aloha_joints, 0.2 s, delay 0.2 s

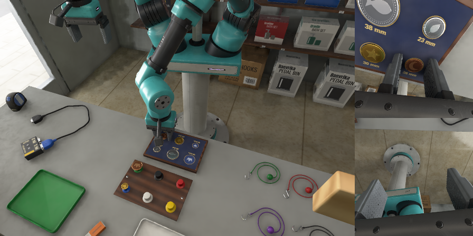R joints -13 11 114 -22 62 25, 494 -270 316, 0 0 -100, 0 -100 0, 94. L joints -26 57 97 -29 39 51, 624 -35 25, 0 0 -100, -1 -100 0, 36. Camera 1085 135 641, -65 -16 -74, -19 98 -5
[-0.461, 0.996, 1.692, -0.511, 0.685, 0.890, 0.38, -0.231, 0.189, 1.982, -0.387, 1.086, 0.433, 1.00]

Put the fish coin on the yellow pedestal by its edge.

[-0.437, 0.987, 1.625, -0.479, 0.747, 0.819, 0.56, -0.231, 0.189, 1.982, -0.387, 1.086, 0.433, 1.00]
